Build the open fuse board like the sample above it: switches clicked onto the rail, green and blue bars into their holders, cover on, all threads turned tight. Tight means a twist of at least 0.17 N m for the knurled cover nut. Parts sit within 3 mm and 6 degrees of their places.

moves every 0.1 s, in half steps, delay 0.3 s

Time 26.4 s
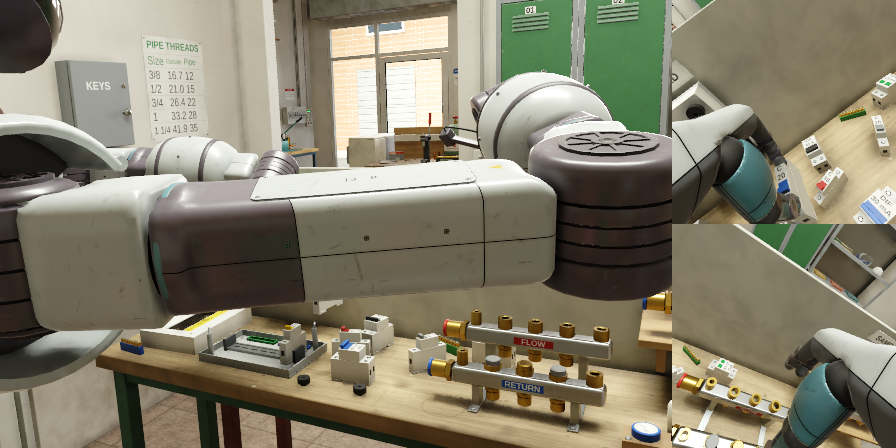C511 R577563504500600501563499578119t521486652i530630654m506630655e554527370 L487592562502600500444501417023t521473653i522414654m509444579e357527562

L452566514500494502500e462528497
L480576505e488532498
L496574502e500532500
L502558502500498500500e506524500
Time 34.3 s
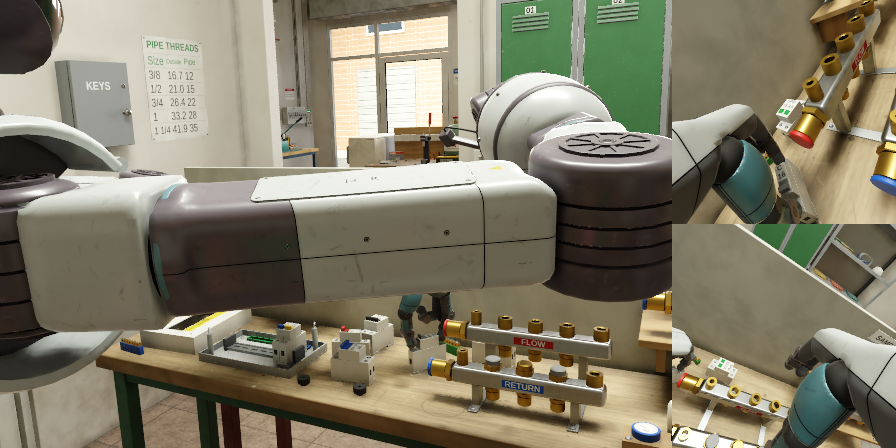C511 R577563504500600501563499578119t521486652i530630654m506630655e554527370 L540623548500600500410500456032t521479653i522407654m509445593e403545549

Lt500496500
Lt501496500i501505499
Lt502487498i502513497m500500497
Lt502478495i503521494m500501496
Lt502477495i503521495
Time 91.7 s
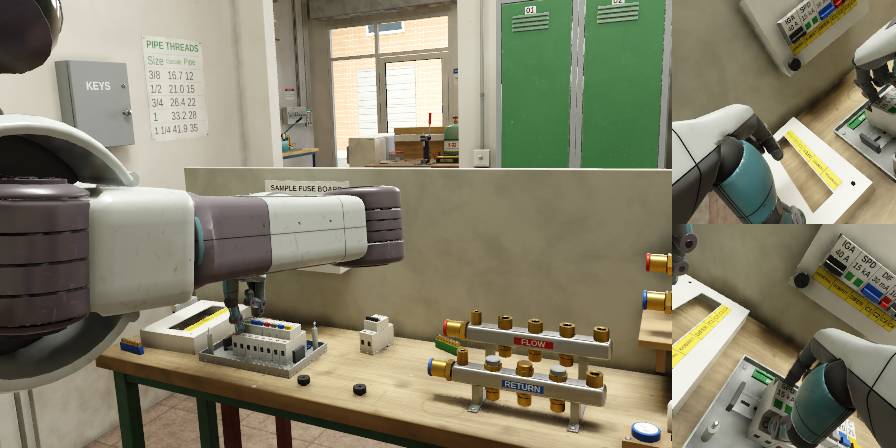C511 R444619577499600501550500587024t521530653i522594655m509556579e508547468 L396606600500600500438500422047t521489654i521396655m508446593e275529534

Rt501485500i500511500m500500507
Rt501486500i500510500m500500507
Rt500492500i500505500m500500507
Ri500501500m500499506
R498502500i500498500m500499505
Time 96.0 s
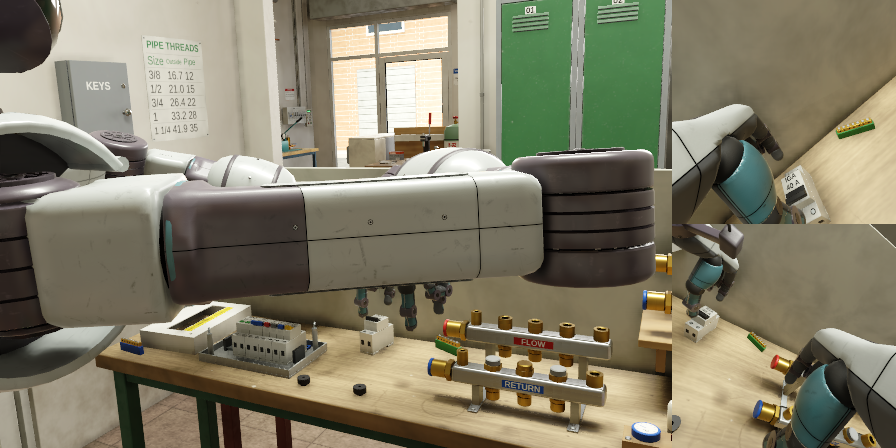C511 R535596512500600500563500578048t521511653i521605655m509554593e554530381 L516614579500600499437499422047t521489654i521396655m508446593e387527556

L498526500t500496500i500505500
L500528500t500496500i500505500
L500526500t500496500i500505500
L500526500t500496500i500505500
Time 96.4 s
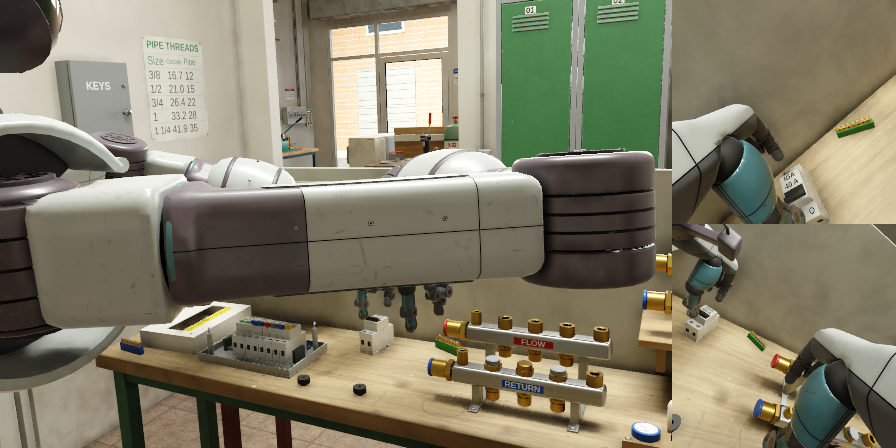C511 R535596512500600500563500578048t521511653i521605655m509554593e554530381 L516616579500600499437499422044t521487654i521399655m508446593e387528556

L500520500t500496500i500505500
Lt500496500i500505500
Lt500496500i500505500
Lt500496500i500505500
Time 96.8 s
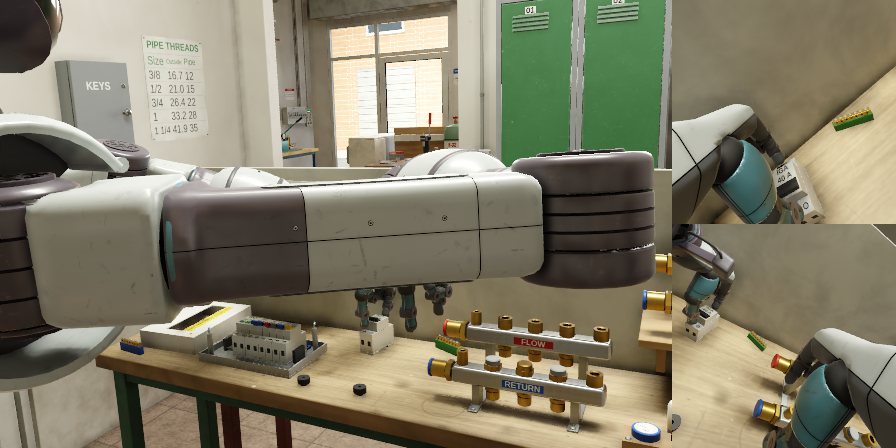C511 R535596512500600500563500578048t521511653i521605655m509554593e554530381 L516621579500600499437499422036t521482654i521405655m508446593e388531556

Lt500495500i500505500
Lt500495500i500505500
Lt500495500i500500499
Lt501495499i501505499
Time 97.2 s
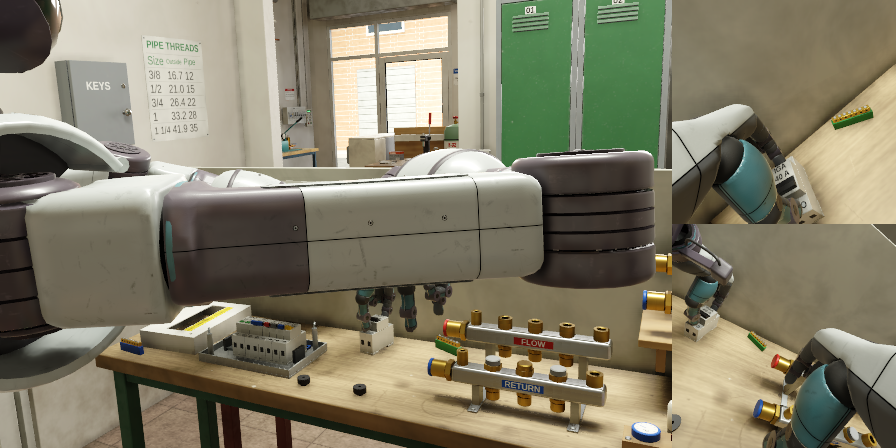C511 R535596512500600500563500578048t521511653i521605655m509554593e554530381 L516623579500600499437500422030t521478654i522410655m508446592e388532556

Lt501487497i502514497m500500497
Lt502479495i503523495m500501496
Lt502477495i504524494
Lm500500496
Lt502476494m500500496
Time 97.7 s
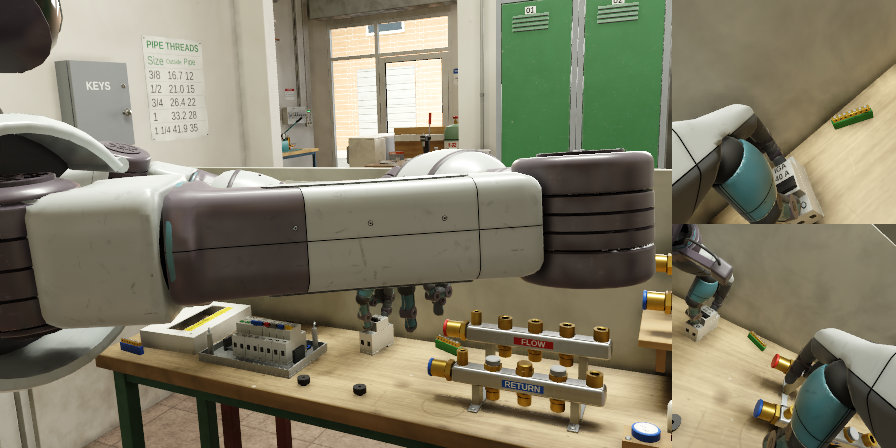C511 R535596512500600500563500578048t521511653i521605655m509554593e554530381 L516623579500600499437500422024t521473653i523413654m508446591e388532556

Li503523494m500500496
L500496498m500500496
L498478498e496480502
L492456494m500500496e486468504
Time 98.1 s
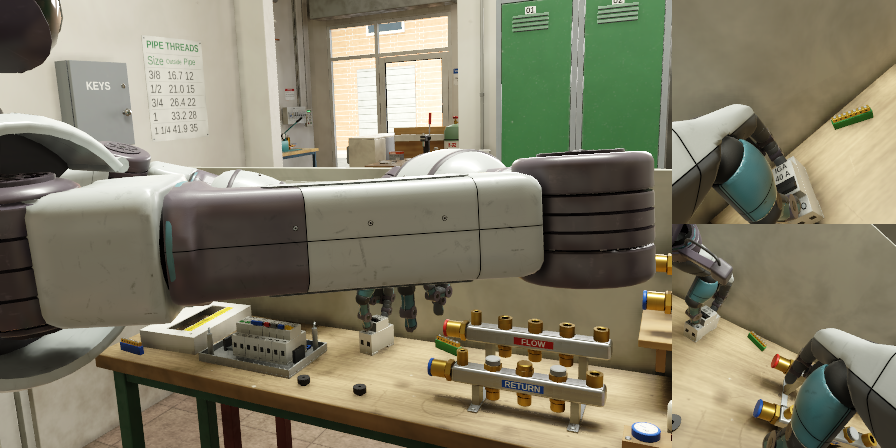C511 R535596512500600500563500578048t521511653i521605655m509554593e554530381 L516623579500600499437500422023t521473653i524414655m509446586e388532556

L476432485e466456507
L453422475502498500500m500499497e448454512
L431424476500496500500e430450512
L413438481498496500500
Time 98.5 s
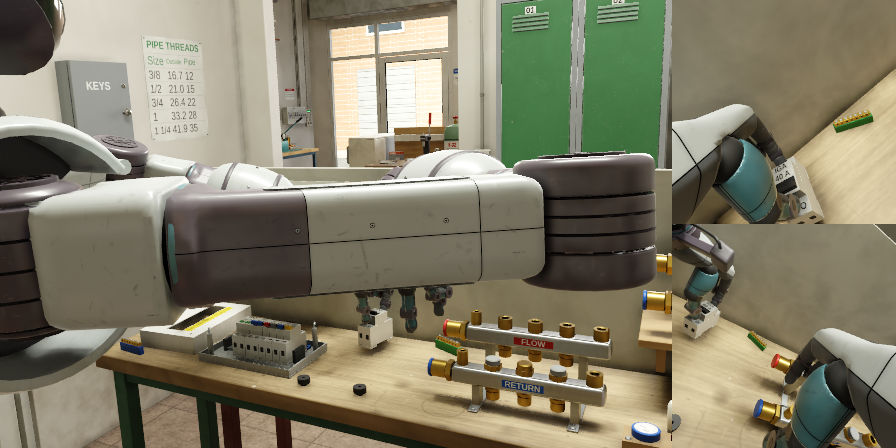C511 R536596512500600500563500578048t521511653i521605655m509554593e554531381 L515617578501600499437500422022t521473653i523414655m509446581e387529557

L406442489500494500500t503477494m500499499
L398460491498494502500
L396468495498494502500e402478505
L392472499498492502500e398482501
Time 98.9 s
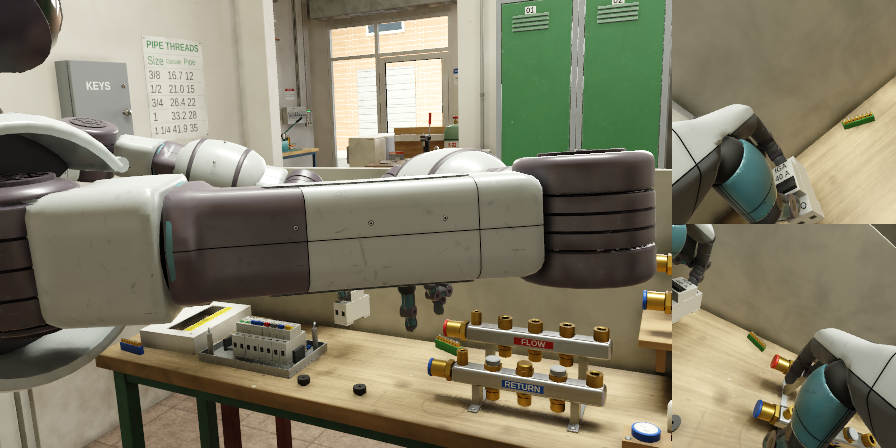C511 R535595512500600501563500578048t521511653i521605655m509554593e554530381 L500601574502600500439501421023t521473653i523414655m509445579e372519559

L390478501498492502500e398486495
L388484504498492502500e396494491
L388490508500492502500e396498487
R498506498498500500500 L386506510498492502500e395514485
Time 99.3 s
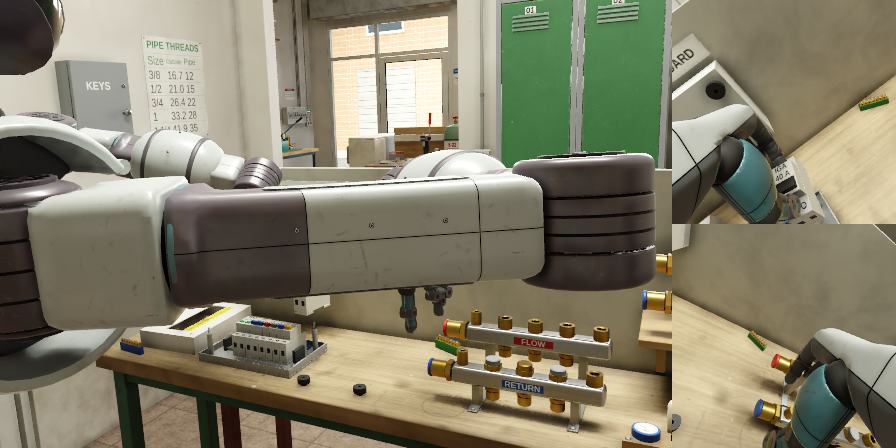C511 R535596512500600500563500578048t521511653i521605655m509554593e554531381 L478595573502600500443501418023t521473653i523414655m509444579e351515561

L392504517498492500500e395512479
L393512521498492502500e399514475
L401526529500492502500e411520475
L415544533500492502500e427526478
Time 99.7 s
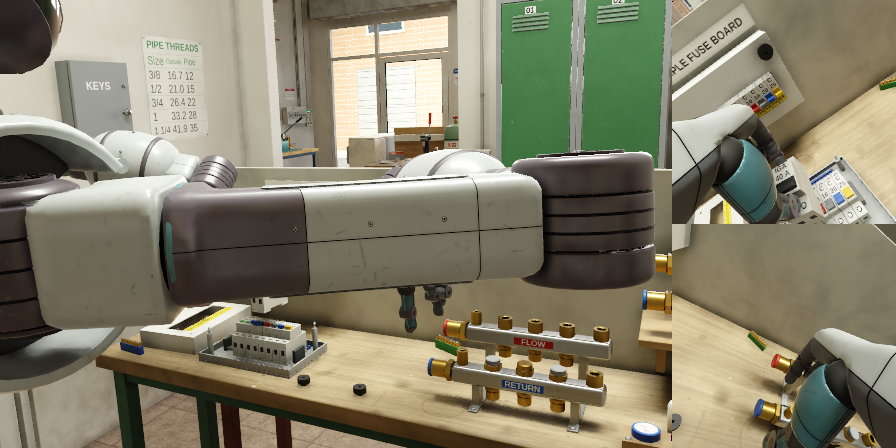C511 R535596512500600500563500578048t521511653i521605655m509554593e554530381 L454594575502600500448501414023t521473653i523414655m509444579e328515558

L447558534e464528489
L479562529e490524498
L497558518e506520504
L502540506500498500500e508514504
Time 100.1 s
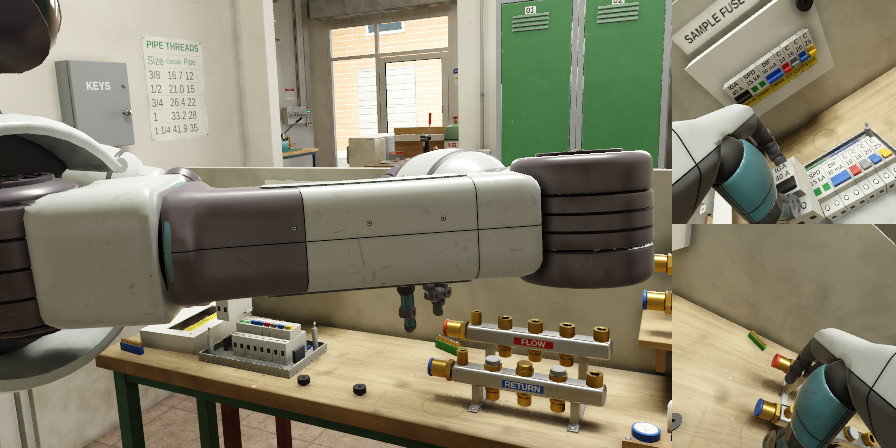C511 R535596512500600500563500578048t521511653i521605655m509554593e554530382 L435601581501600500453500412023t521473653i523414655m509444579e309520553

L500522498e508508504
Le504502502
hold
hold
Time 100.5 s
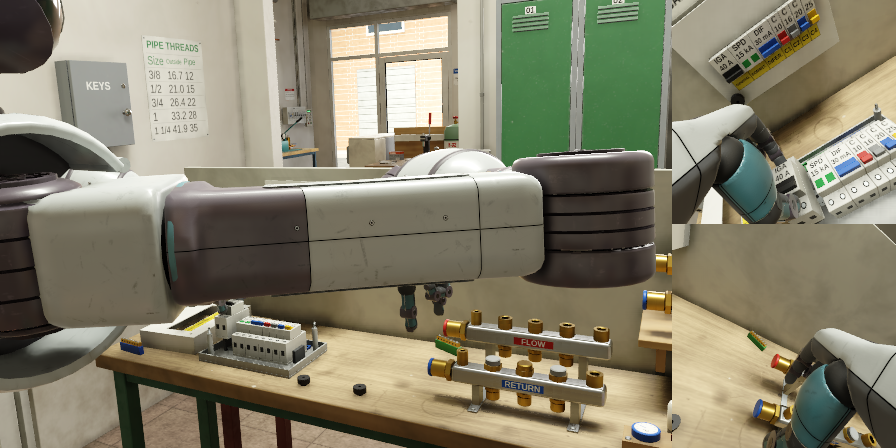C511 R536596512500600500563500578048t521511653i521605655m509554593e554530382 L434611584501600499454499411023t521473653i523414655m509444579e309524554

hold
L502502500t504477495
L508502496502500498500
L512504494502498496500
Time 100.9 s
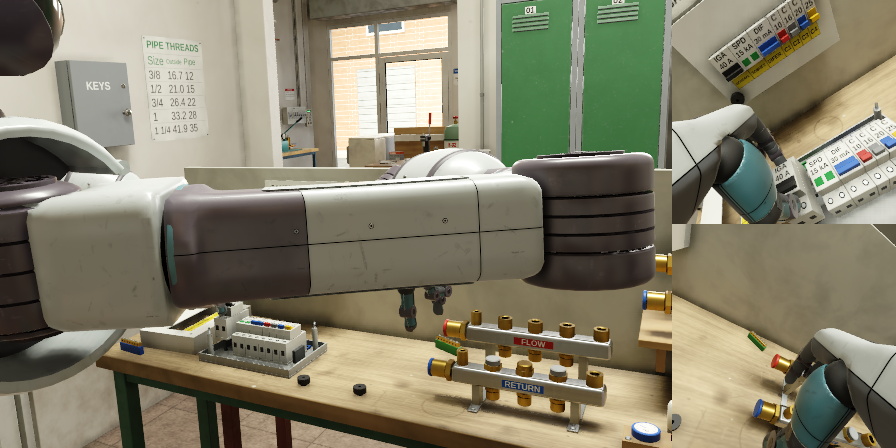C511 R535596512500600500563500578048t521511653i521605655m509554593e554531382 L433612584501600499454500411023t521473653i523414655m509444579e309524554

L512508494
L508512496500498498500
L504514498
L502514498
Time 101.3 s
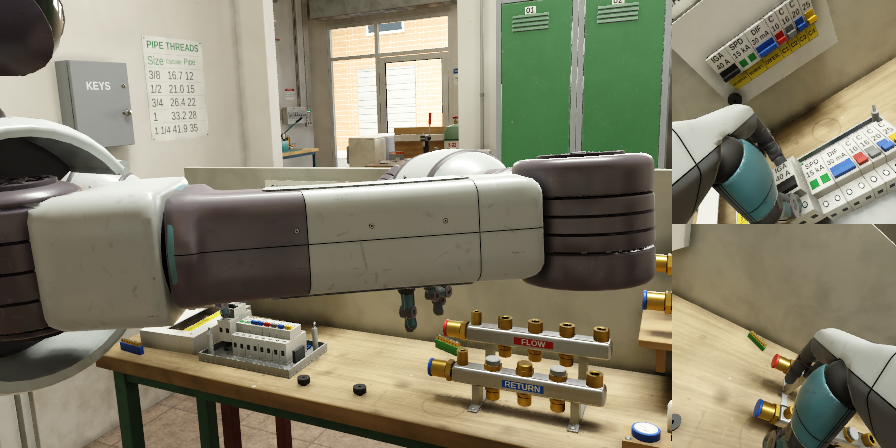C511 R535596512500600500563500578048t521511653i521605655m509554593e554531382 L435613583502600500454501411023t523473653i523414655m509444579e310525554

L500508498
hold
hold
L502510500502500502500
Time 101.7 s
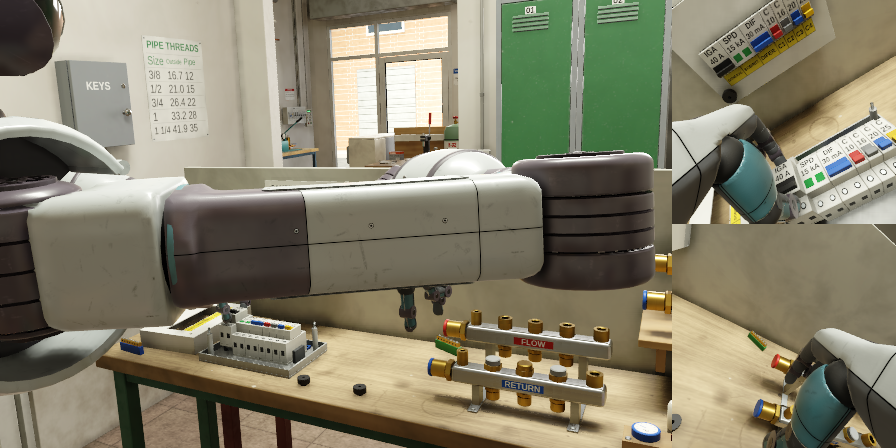C511 R535596512500600500563500578048t521511653i521605655m509554593e554531382 L436616583503600500455501411023t521473653i523414655m509444579e311526555

L502520500
L502524498
L500522500500498502500e512502504
L500520500e512500504
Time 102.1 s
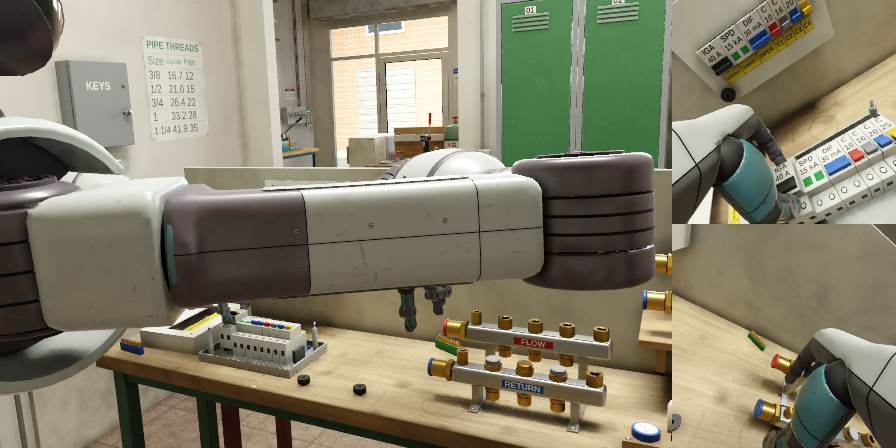C511 R535596512500600500563500578048t521511653i521605655m509554593e554531382 L436617583502600501455502411023t521473653i523414655m509444579e311527555

L500522498
L500530498500500500500
R502502504 L500536500t502477495
L500536500
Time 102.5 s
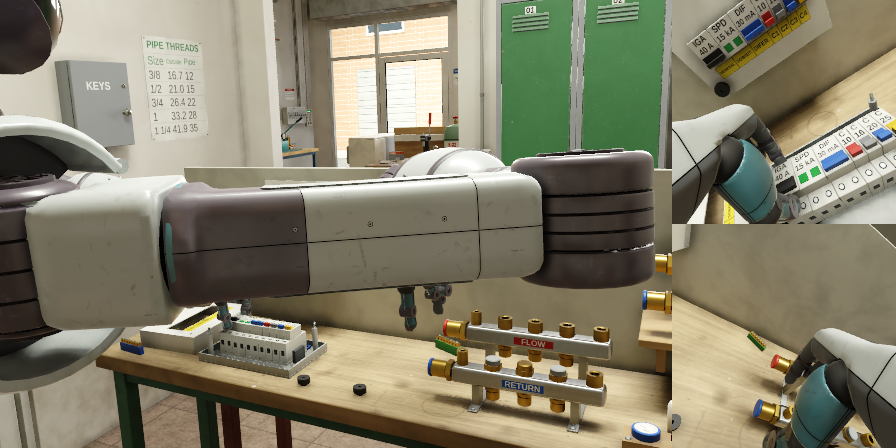C511 R535596512500600500563500578048t521511653i521605655m509554593e554530382 L436620583501600501456502410023t521473653i523414655m509444579e313527555

L500532500
L500522500
L500510500
L500498500
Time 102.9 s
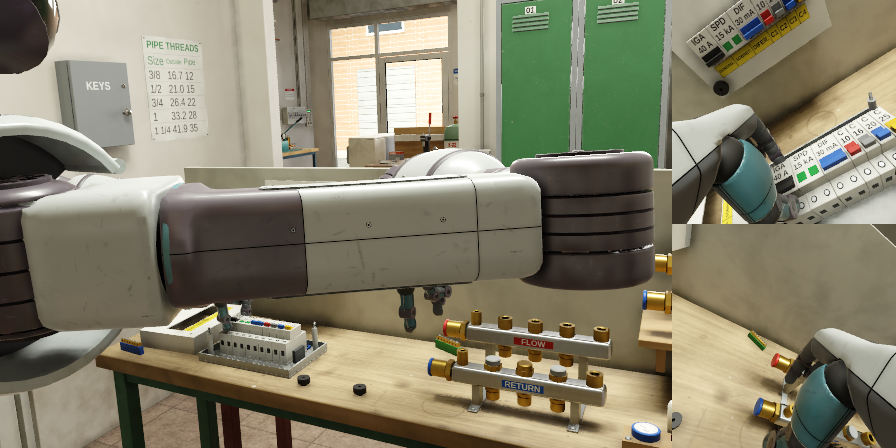C511 R535596511500600500563500578048t521511653i521605655m509554593e554530382 L436621582502600501456502410023t520473653i523414655m509444579e314528556

L500490500
L500490500
hold
hold
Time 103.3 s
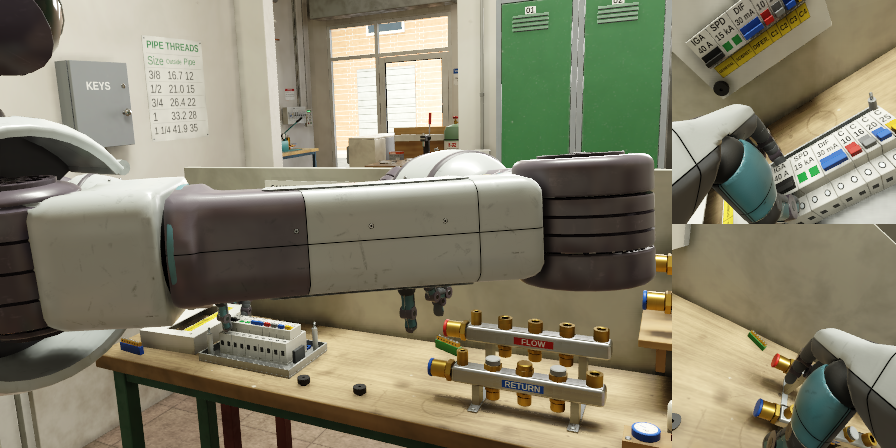C511 R535596512500600500563500578048t521511653i521605655m509554593e554531382 L436621583501600501456501410023t520473653i523414655m509444579e313528556

hold
L500498498t502482496i502518495
L500502498t500494499i500506499
Lt500501500i500499500
hold
Lt500501500
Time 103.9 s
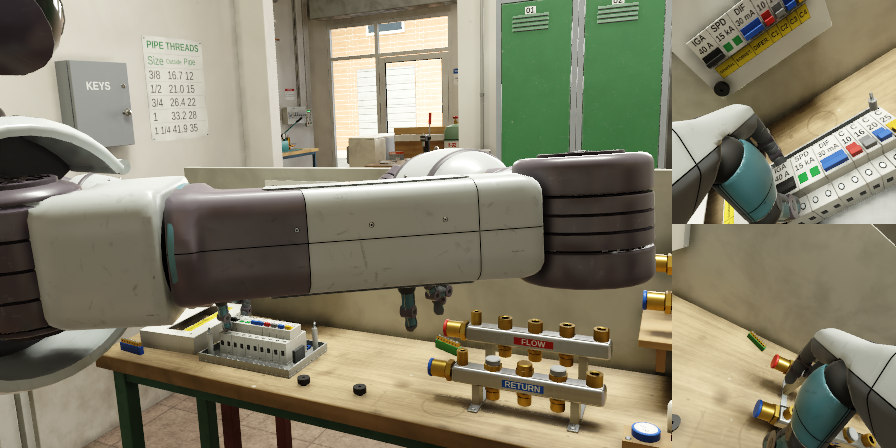C511 R535596512500600500563500578048t521511653i521605655m509554593e554530381 L436621583501600501456501410024t521473653i523414655m509444579e313528555

Li500500499
Lt501503500i500498500
Lt501506500i499493500m500501504
Lt501509500i499489500m500500507
Lt500509500i499488500m500500507
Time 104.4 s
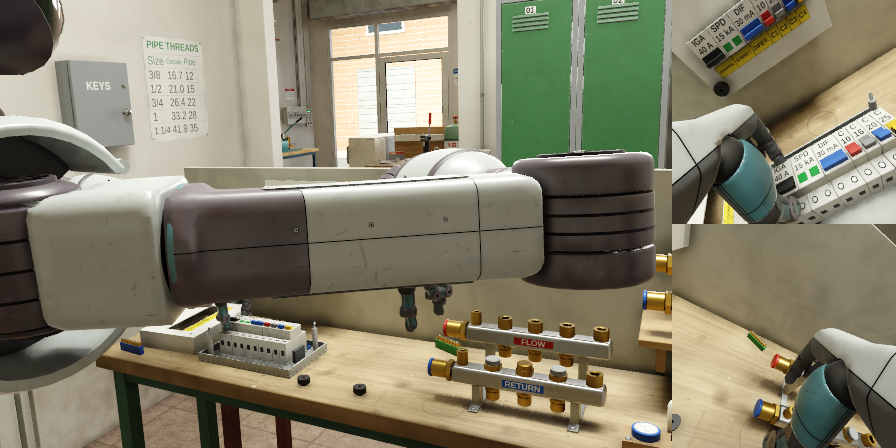C511 R535596512500600500563500578048t521511653i521605655m509554593e554530382 L436621583501600501456502410027t520476653i523412655m509444579e313528555

Lt500509500i499490500m500500508
Lt500505500m500500507
Lm500501506
L500496500e502492500
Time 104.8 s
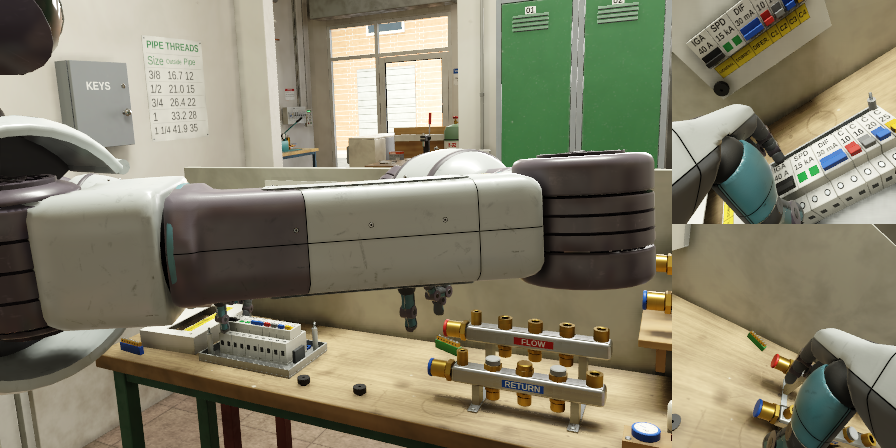C511 R535596512500600500563500578048t521511653i521605655m509554593e554530382 L436621582501600501456501410040t521484653i522401655m509445585e313528555

L500478500e498484498
L500456500e492480496
L500440500e488478494
L500432500e488476494
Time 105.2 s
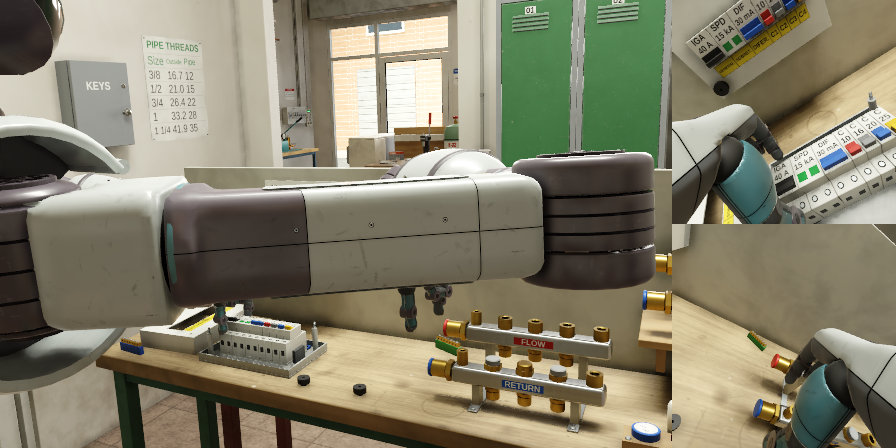C511 R535596512500600500563500578048t521511653i521605655m509554593e554530382 L436621582501600501456501410048t521489653i521396655m509446592e313528555

L500438500
L498460498
L500478500
hold
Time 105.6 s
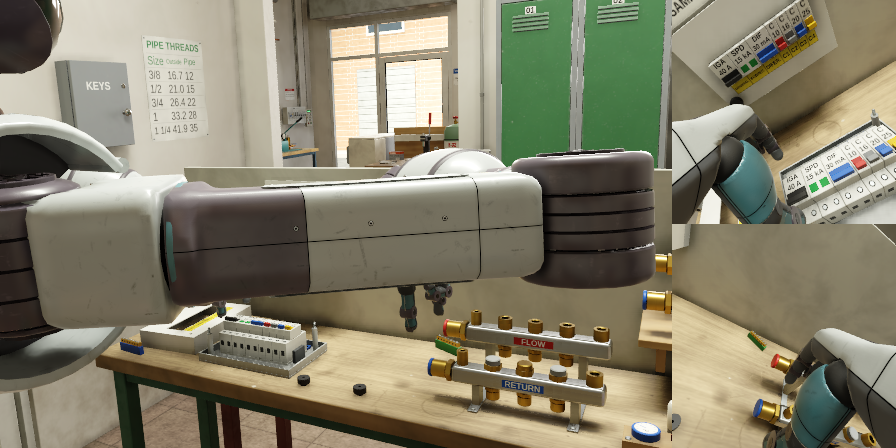C511 R535596512500600500563500578048t521511653i521605655m509554593e554530381 L436611583502600501456502410048t521489653i521396655m509446593e311523554

hold
hold
R500500498
R502500494 B501501501
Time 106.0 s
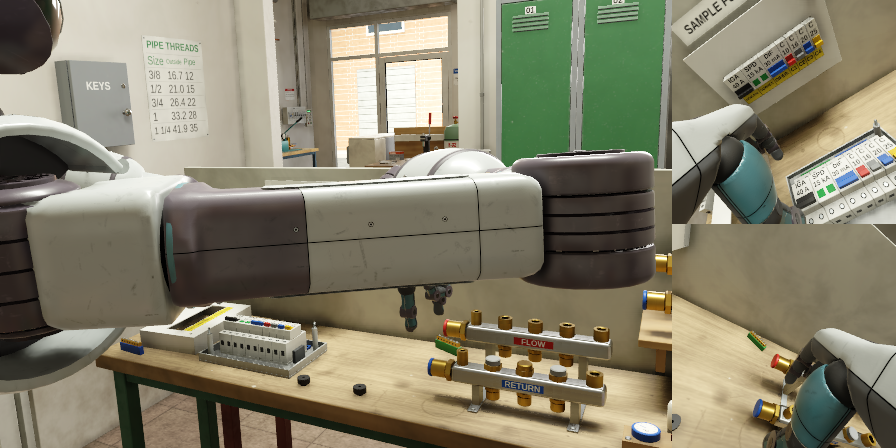C511 R535596512500600500563500578048t521511653i521605655m509554593e554530382 L436603582501600501456502410048t521489653i521396655m509446593e310521554

R506500488 B502502503
R509500482500502500500 B503504504
R513500476 B503506506
R517500469500504500500 L500500502 B504507508
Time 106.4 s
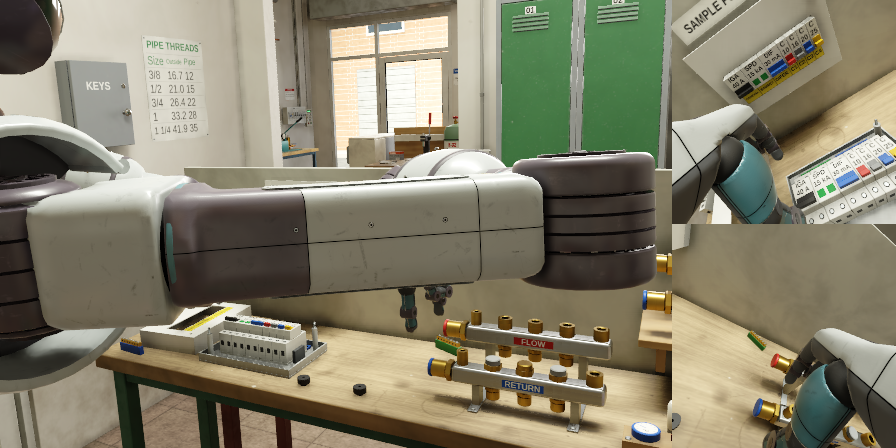C511 R535596512500600500563500578048t521511653i521605655m509554593e554530381 L435603583501600501456502410048t521489653i521396655m509446593e310521554

R519500463 B506508509
R523500455500504500500 B507509510
R526502451498506500500e500496446 B508510512
R528502447498506500500e498494444 B508511513
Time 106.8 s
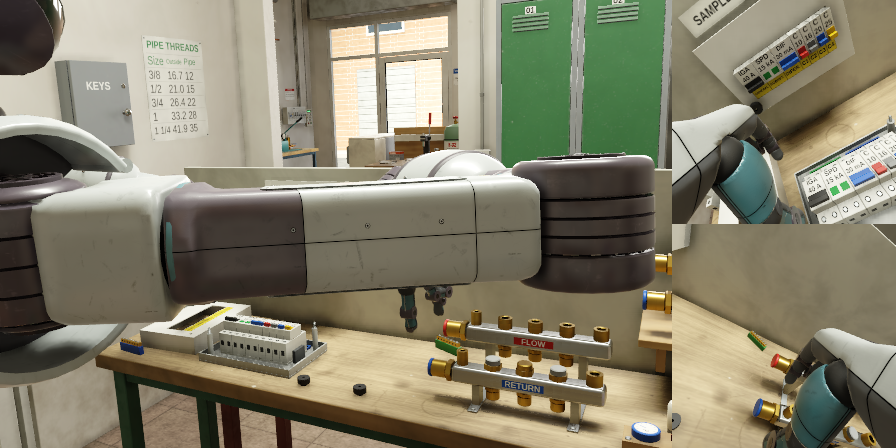C511 R535596512500600500563500578048t521511653i521605655m509554593e554531381 L431603587501600501458501409048t521489653i521396655m509446593e306522555

R528498443500506500500e496496438 B508513514
R530500439500506500500 B509513514
R530500437500506500500 B509513515
R532500437498506500500 B510514515
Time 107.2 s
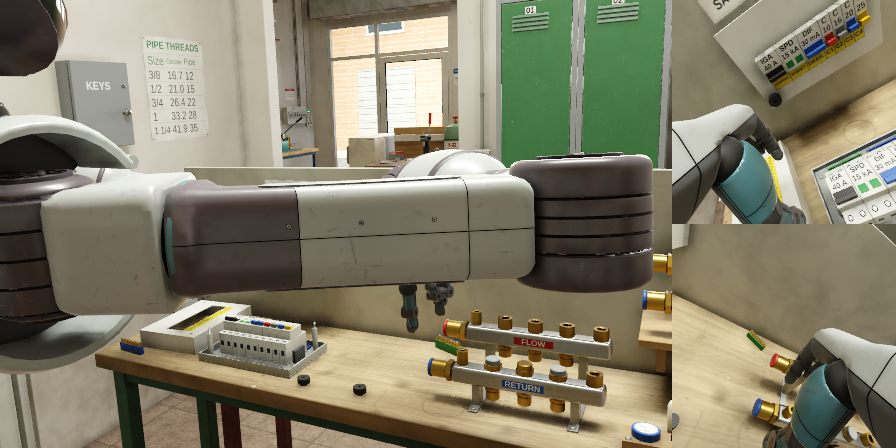C511 R536596512500600500563500578048t521511653i521605655m509554593e553531381 L423603594501600501461501408048t521489653i521396655m509446593e300521557

R534500437498506500500 B510514516
R532500437500506500500 B510513515
R532500439500506500500 B509513515
R530500439500506500500 B508513514
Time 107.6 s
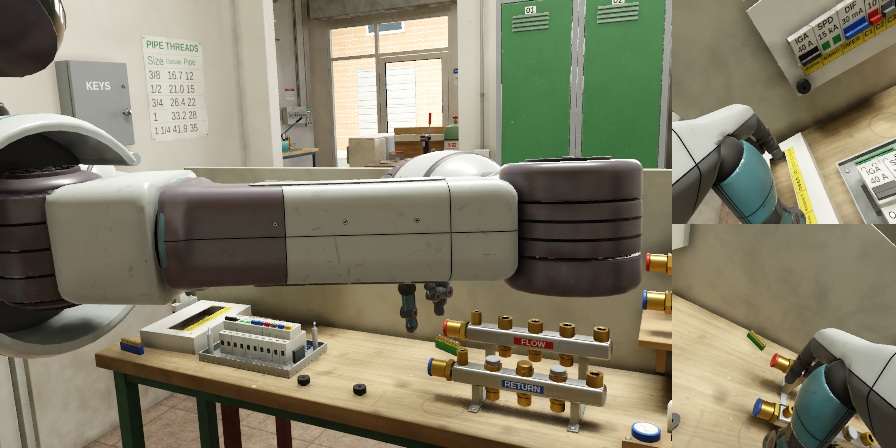C511 R535596512500600500563500578048t521511653i521605655m509554593e550531380 L412603602501600501465502406048t521489653i521396655m509446593e291521560

R528500441 B508512514
R526500447498504500500 B508511513
R525500453498506500500 B508510512
R523502459 B507509510
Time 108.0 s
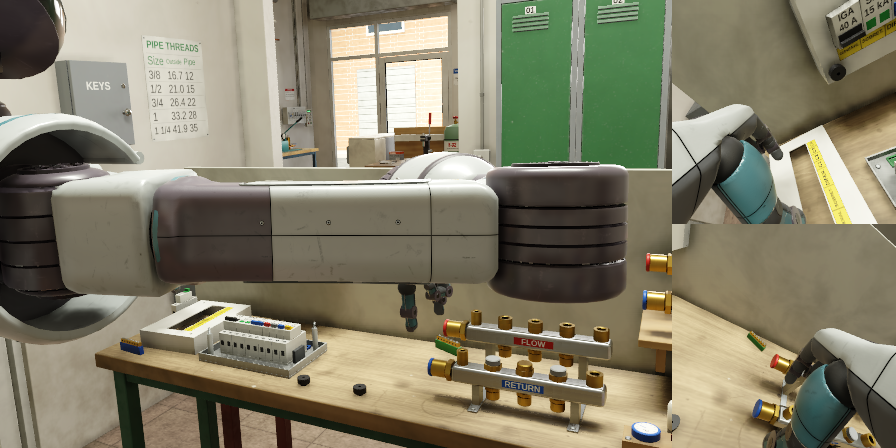C511 R535596512500600500563499578048t521511653i521605655m509554593e547532379 L401603609501600501469501405048t521489653i521396655m509446593e282521562

R521500463500504500500 B505508509
R517500467 B504507507
R511498474500502500500 B504506506
R507498482500502500500 B503504504
